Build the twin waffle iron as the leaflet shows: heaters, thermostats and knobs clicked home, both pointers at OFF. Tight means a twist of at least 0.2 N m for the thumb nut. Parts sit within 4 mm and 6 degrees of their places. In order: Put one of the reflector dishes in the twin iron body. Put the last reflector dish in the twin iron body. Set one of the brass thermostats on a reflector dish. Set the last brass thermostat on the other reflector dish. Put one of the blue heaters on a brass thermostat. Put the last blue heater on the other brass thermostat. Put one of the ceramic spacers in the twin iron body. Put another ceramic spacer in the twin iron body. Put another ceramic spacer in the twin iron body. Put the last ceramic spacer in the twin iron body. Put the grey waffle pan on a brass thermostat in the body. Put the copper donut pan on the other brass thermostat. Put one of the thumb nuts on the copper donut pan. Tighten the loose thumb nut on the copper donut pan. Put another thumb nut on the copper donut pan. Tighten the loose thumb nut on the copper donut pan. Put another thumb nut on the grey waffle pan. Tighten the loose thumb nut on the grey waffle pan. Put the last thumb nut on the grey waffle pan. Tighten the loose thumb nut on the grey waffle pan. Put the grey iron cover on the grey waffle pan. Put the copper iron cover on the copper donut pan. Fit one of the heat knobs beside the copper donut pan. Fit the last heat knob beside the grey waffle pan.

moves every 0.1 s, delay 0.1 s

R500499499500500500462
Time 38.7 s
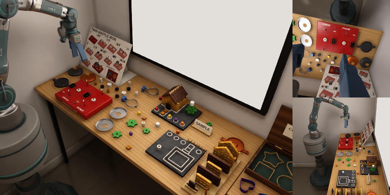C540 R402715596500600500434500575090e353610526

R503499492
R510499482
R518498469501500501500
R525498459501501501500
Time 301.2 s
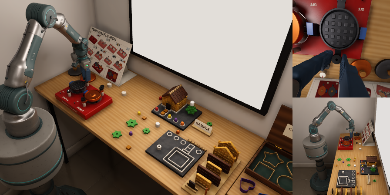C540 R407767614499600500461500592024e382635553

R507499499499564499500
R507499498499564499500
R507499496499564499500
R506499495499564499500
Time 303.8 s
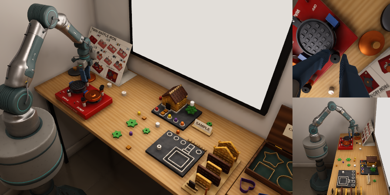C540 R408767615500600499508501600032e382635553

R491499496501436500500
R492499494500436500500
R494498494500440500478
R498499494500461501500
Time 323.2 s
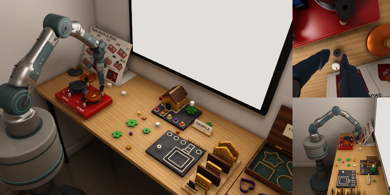C540 R430778622500600500477500597033e395650560

R500498498
hold
R500501498500498500500
R499507498500493500500
R498514498500489500500
R498519498501488500500
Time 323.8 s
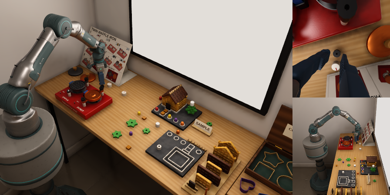C540 R430780622500600499471501596033e396652561

R499520498501491500500
R499518498500495500500
R500512499
hold
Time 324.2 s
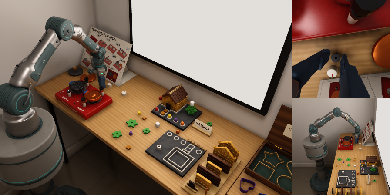C540 R429788622500600499461500592033e397657563

hold
hold
R500498498501500500478
hold
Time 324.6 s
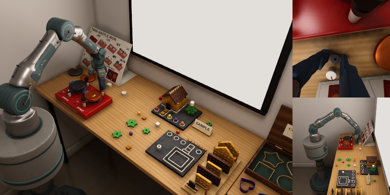C540 R429789622500600500461500592033e397657563

hold
R499499499
hold
hold
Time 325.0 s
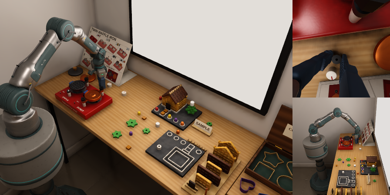C540 R429789622500600500461500592024e397656563

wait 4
R501499498
hold
hold
hold
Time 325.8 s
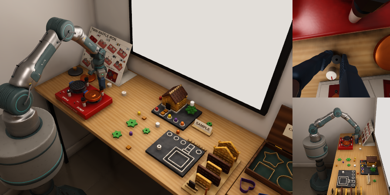C540 R429789622500600500461500592024e397656563

R500486499
R500472499500497500500
R498459497500481500500
R495458494500463500500
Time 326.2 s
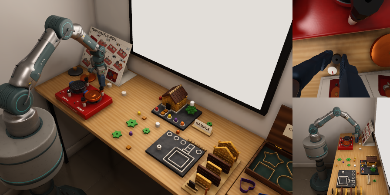C540 R429780621500600500452500588024e395651560

R492460492500453500500
R489466489500451500500
R486472486499450501500
R484477483499450501500
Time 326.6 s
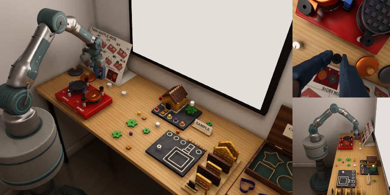C540 R425766618501600501408500539024e391640554

R482482482499450501500
R481486481500451500500
R481489480500451500500
R481491480500451501500
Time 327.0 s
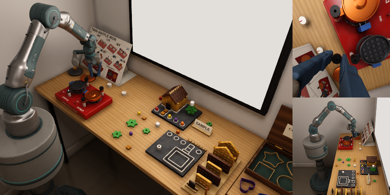C540 R418761611501600501404501471024e386632548

R480494480500450501500
R480496480500450501500
R480497480500450500500
R480497480500451500500
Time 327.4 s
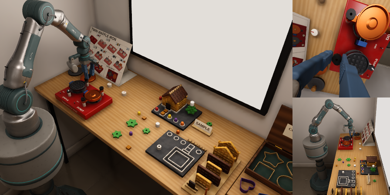C540 R410759603500600501445500416024e381626543

R479498479499451500500
R479498478500451501500
R478499478500450501500
R478500477500450501500
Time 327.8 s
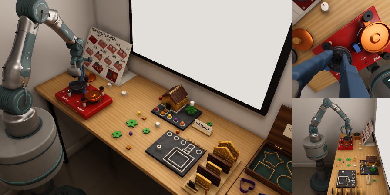C540 R401759595500600500511500401024e377622539

R476500476500451500500
R476501476500453500500
R477502477500459500500
R480504479500466501500
